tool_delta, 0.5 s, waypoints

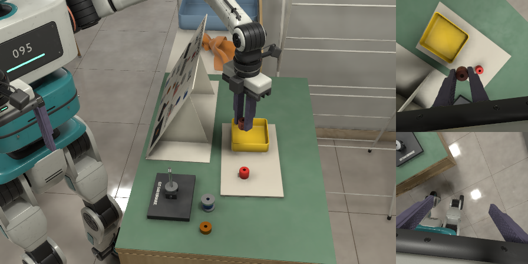R -377 614 612, 0 100 0, -66 0 -75, 128. L 106 745 882, -1 100 0, 64 0 -77, 27. Base. Camera 892, -2 66 75, 100 2 0

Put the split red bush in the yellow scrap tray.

R500500500500500500500 L572453552500500500494 B500500500
